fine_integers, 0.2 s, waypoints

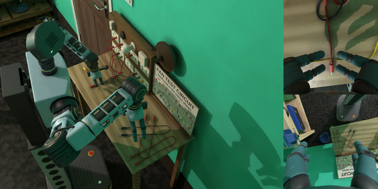R 315 -354 436, 0 0 -100, 0 100 0, 112, tips 19 -66 131, 19 66 131, -19 66 131, -19 -66 131. L 302 290 18, 9 0 -100, 2 -100 0, 24, tips 19 20 109, 19 -20 109, -19 -20 109, -19 20 109. Base. Camera 103 -936 1382, 24 59 -77, 93 -37 2
31535,-35430,43619,-1,-31391,-20,11170,1857,-6585,13116,1857,6570,13121,-1857,6570,13121,-1857,-6570,13121,30209,29010,1841,31371,284,1368,2393,1857,2011,10898,1857,-2002,10926,-1857,-1979,10927,-1857,2010,10911,0,0,0

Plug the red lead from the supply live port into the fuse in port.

31530,-35442,43620,0,-31394,-22,11170,1857,-6583,13116,1857,6567,13122,-1857,6567,13123,-1857,-6567,13123,29997,29084,1599,31394,327,1366,2358,1857,2014,10892,1857,-1967,10925,-1857,-1970,10933,-1857,2027,10916,1,2,0
